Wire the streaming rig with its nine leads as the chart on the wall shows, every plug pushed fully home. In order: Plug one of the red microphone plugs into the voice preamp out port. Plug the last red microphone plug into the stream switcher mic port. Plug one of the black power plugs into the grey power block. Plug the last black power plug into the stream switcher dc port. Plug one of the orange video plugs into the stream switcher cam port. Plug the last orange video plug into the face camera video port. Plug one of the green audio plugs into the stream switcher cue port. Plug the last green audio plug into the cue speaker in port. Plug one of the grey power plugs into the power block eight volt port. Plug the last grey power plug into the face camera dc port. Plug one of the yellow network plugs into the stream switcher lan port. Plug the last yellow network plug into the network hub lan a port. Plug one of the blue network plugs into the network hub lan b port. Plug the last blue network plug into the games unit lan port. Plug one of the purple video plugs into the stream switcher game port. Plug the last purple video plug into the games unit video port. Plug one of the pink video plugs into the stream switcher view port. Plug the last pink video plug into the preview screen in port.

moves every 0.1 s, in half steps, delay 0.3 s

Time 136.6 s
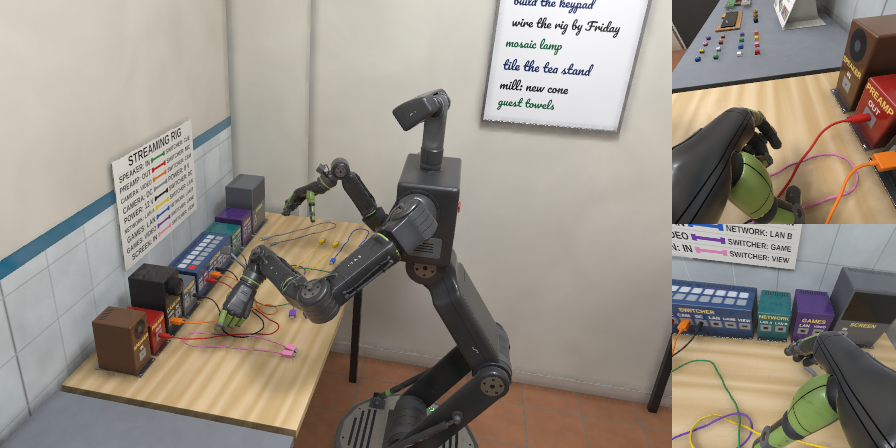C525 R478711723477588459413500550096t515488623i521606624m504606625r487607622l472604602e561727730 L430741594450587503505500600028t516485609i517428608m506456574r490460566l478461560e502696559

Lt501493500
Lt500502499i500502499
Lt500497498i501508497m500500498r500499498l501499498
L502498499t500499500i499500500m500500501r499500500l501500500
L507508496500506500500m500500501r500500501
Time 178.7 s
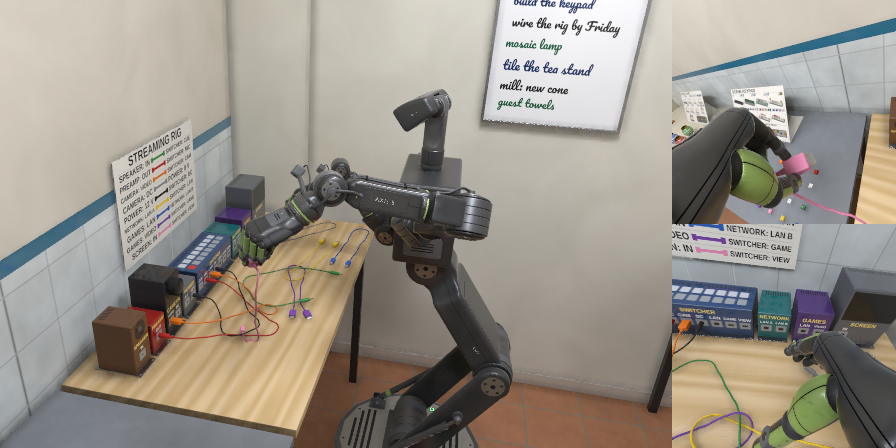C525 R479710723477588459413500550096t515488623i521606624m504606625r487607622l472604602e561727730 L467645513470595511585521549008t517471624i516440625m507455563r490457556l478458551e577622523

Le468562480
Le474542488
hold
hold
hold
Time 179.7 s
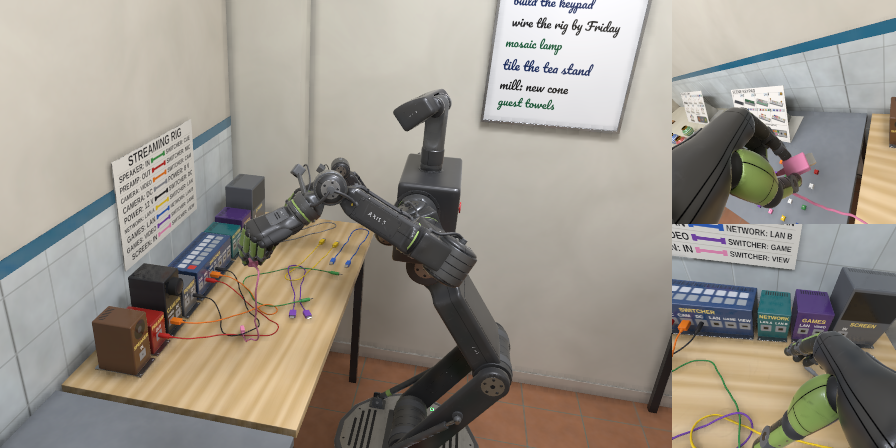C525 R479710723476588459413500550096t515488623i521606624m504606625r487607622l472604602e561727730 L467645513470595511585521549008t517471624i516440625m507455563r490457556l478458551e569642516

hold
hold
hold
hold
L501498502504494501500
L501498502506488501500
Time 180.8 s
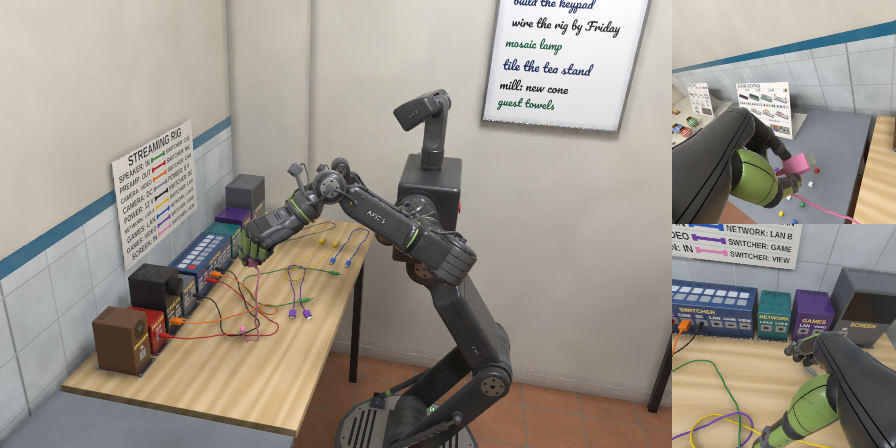C525 R479710723476588459413500550096t515488623i521606624m504606625r487607622l472604602e561727730 L467645513469594512580519557008t516470624i516440625m507455563r490457556l478458551e569641516

L501498502513468505500
L501498502513468507500
L501496502513466507500
L501496504515466508500
L499498504512466509500
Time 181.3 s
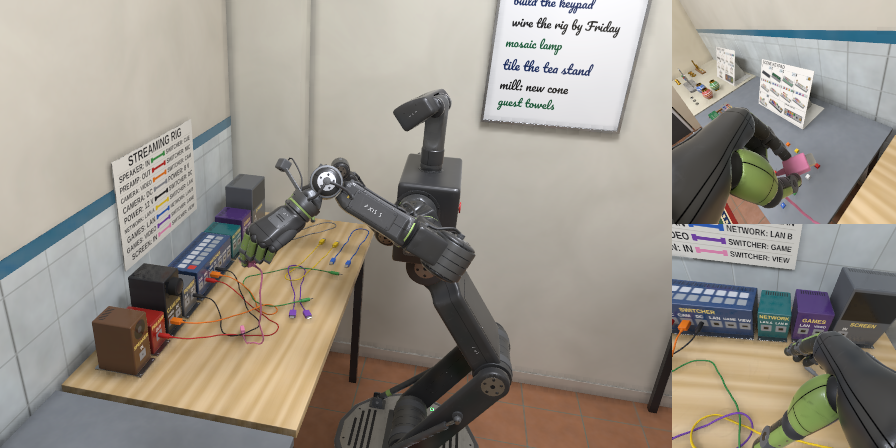C525 R479710723476588459413500550096t515488623i521606624m504606625r487607622l472604602e561727730 L466645513462591514560513579008t516470624i516440625m507455563r490457556l478458551e568639516

L499498504512466511500
L501500504512468511500
L501500502510468511500
L501498502508470508500
L501498504506476508500
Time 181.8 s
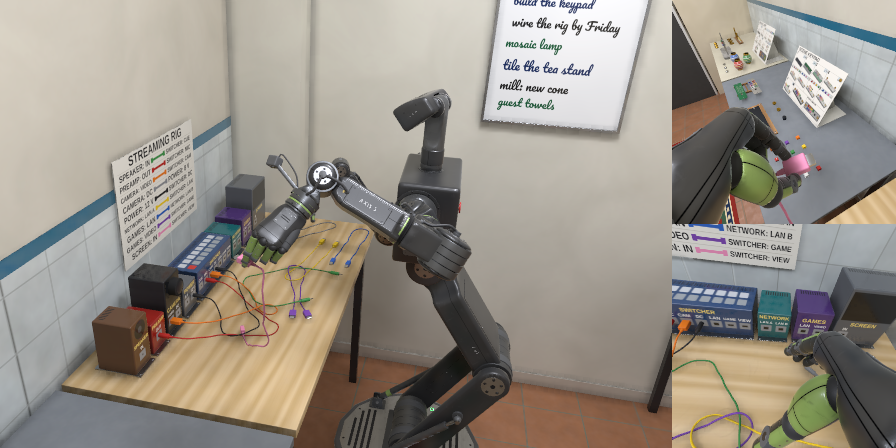C525 R479710723476588459413500550096t515488623i521606624m504606625r487607622l472604602e561727730 L466644513451586511532506595008t516470624i516440625m507455563r490457556l478458551e565638516

L501498504505484505500
hold
L503496503500498502500
hold
L502496500500500500500
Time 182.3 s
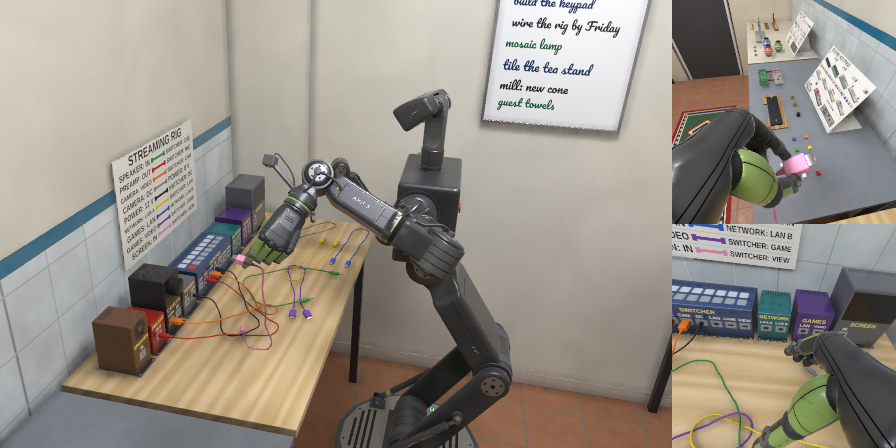C525 R479711723477588459413500550096t515488623i521606624m504606625r487607622l472604602e561727730 L465645513442581505508500600008t516470624i516440625m507455563r490457556l478458551e562638516

hold
L501498502
hold
hold
hold
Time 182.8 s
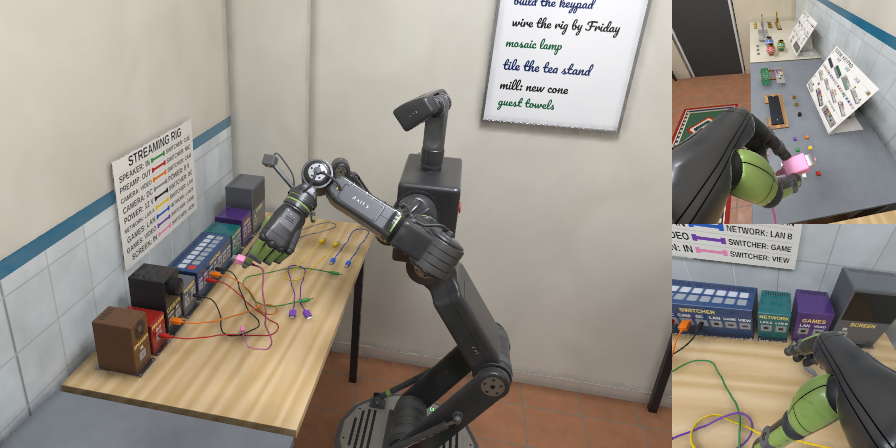C525 R479710723476588459413500550096t515488623i521606624m504606625r487607622l472604602e561727730 L465645513442581504507500600008t516470624i516440625m507455563r490457556l478458551e562638516

L501486513501504506500
L498474524502508511500
L497466532501510513500
L496464536501510515500
L496464536503512515500
L496464536503512515500
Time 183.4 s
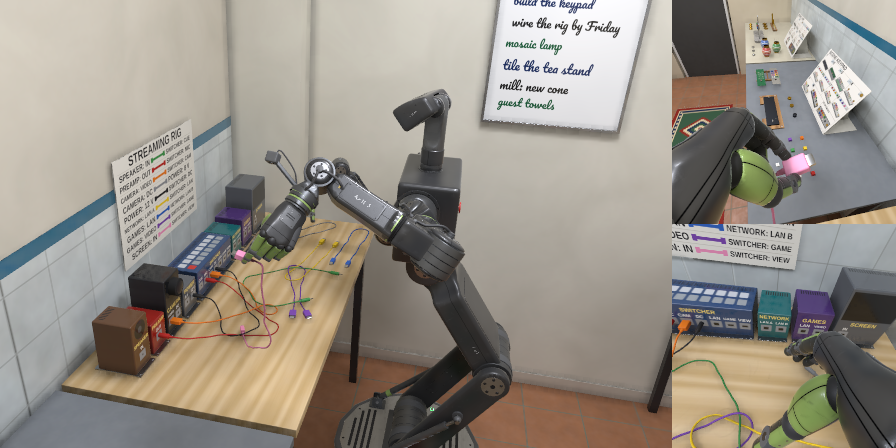C525 R479710723477588459413500550096t515488623i521606624m504606625r487607622l472604602e561727730 L465642515439579506510500599008t516470624i516440625m507455563r490457556l478458551e562639516

L496464534503512515500
L496464534503512515500
L496464534503512515500
L494464536505510515500
L494464536505510515500
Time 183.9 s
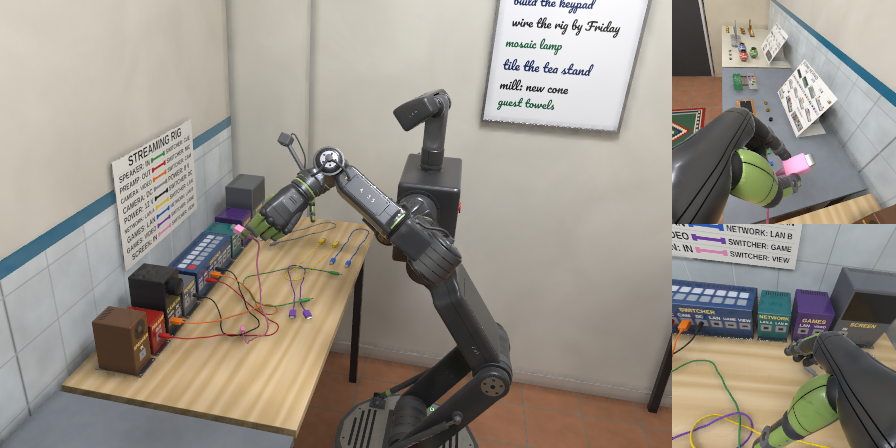C525 R479711723477588459413500550096t515488623i521606624m504606625r487607622l472604602e561727730 L463633525430570514520500598008t516470624i516440625m507455563r490457556l478458551e561641516

L494464536505512513500e474518498
L496464534505512513500
L496464534505512513500
L495468532505510513500
L496472526504508511500
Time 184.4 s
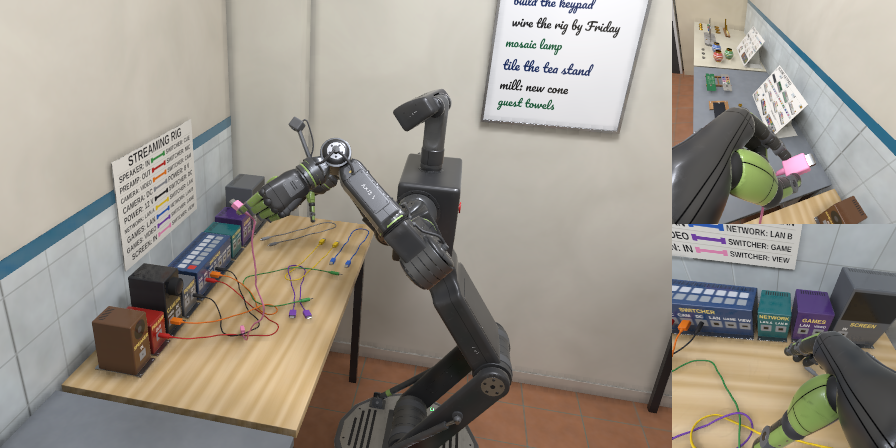C525 R479711723476588459413500550096t515488623i521606624m504606625r487607622l472604602e561727730 L461624534423559525530500595008t516470624i516440625m507455563r490457556l478458551e556644515

L498482516
hold
L503496503500500502500
hold
hold
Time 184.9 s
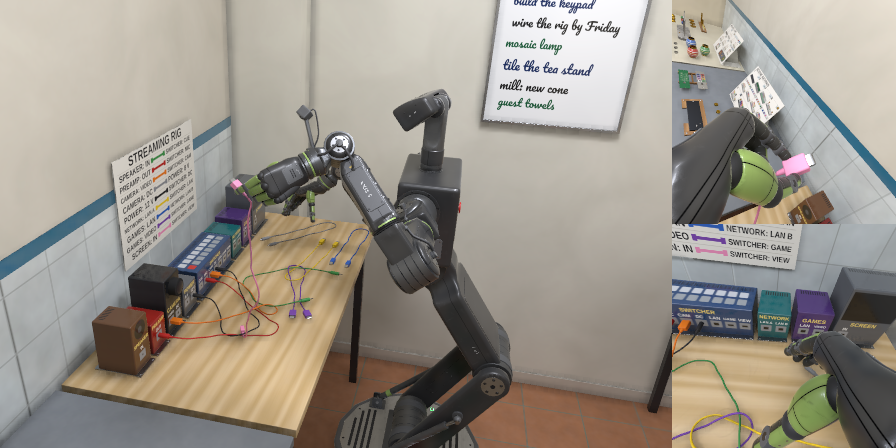C525 R479711723477588459413500550096t515488623i521606624m504606625r487607622l472604602e561727730 L459616541420551533538500593008t516470624i516440625m507455563r490457556l478458551e550646515

hold
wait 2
L501486504
L501474504
L501468504
L503464505500500500500
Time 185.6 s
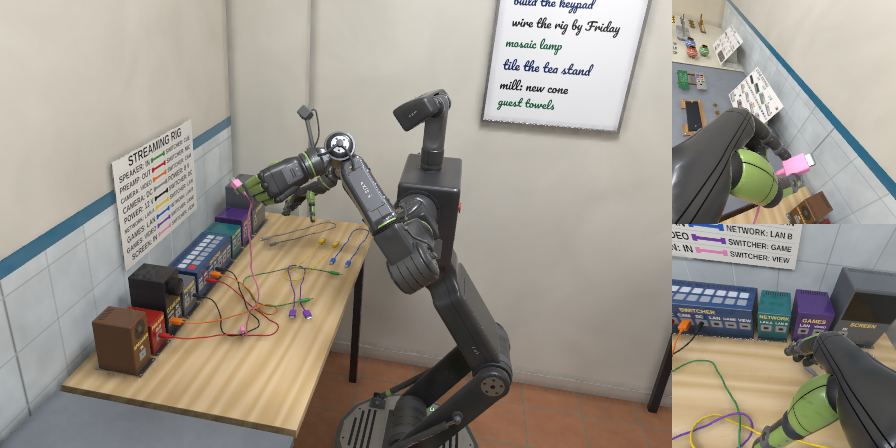C525 R479711723476588459413500550096t515488623i521606624m504606625r487607622l472604602e561727730 L459616541420550533538500593008t516470624i516440625m507455563r490457556l478458551e550646515

L504464507
L503466507
L501466504
L501468506
L503466507
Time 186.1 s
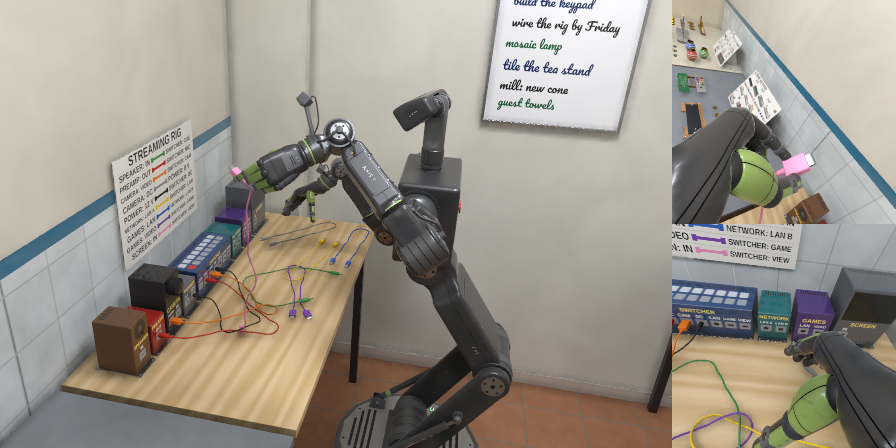C525 R479711723476588459413500550096t515488623i521606624m504606625r487607622l472604602e561727730 L459609542420551533538500593008t516470624i516440625m507455563r490457556l478458551e555635517

L503466505
L503468505
L501472504
L501482504
hold
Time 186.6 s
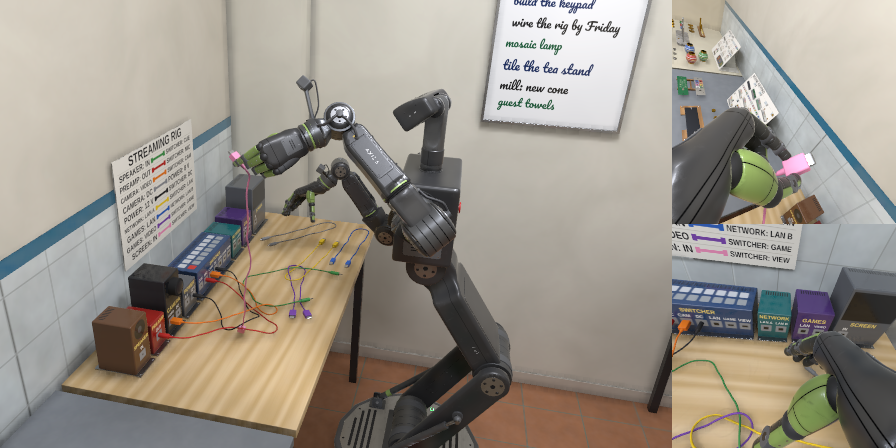C525 R479711723477588459413500550096t515488623i521606624m504606625r487607622l472604602e561727730 L459601543420550533538500593008t516470624i516440625m507455563r490457556l478458551e557626520

L503496503
hold
hold
hold
hold
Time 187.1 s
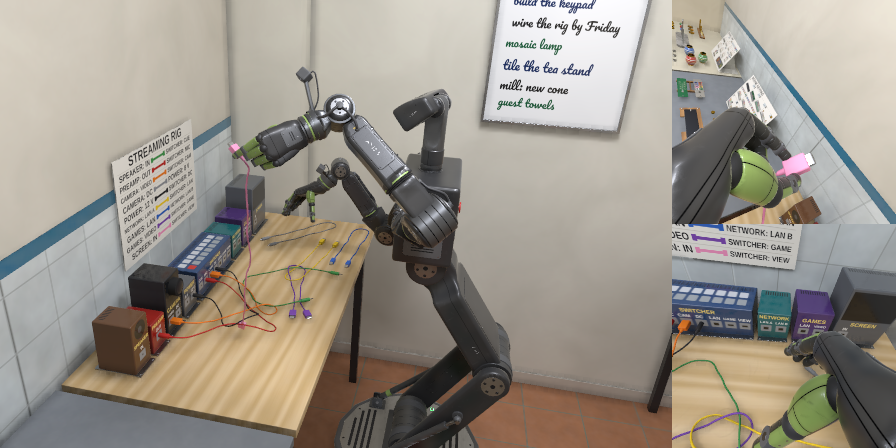C525 R479711723477588459413500550096t515488623i521606624m504606625r487607622l472604602e561727730 L458597543420550533538500593008t516470624i516440625m507455563r490457556l478458551e558622522

hold
hold
hold
hold
hold
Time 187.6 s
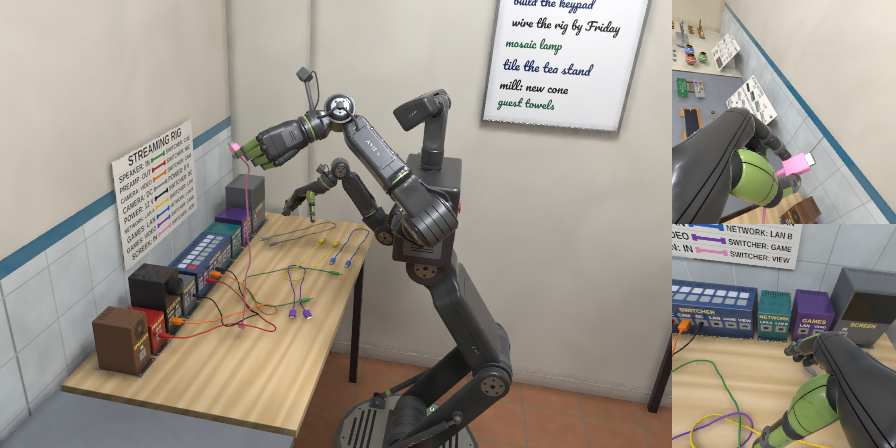C525 R479711723477588459413500550096t515488623i521606624m504606625r487607622l472604602e561727730 L458597543420550533538500593008t516470624i516440625m507455563r490457556l478458551e558622522

hold
hold
hold
hold
hold
